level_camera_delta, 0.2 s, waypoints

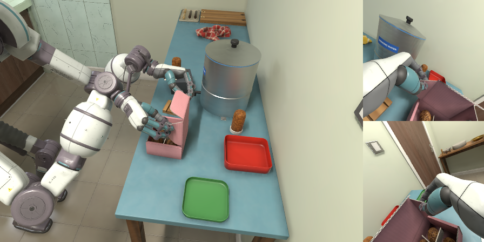R -25 596 611, 87 50 3, 6 -5 -100, 0, tips 22 49 153, 29 67 154, 6 66 154. L 40 593 785, 42 50 -76, -89 6 -45, 0, tips 22 -50 152, 31 -66 154, 6 -70 154. Base. Camera 759, 2 68 73, 100 -4 0

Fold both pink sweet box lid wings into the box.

R501502505500484500500t500499500i501500500m500501500 L495501497500484500500t503476490i498517492m501508496 B500500500
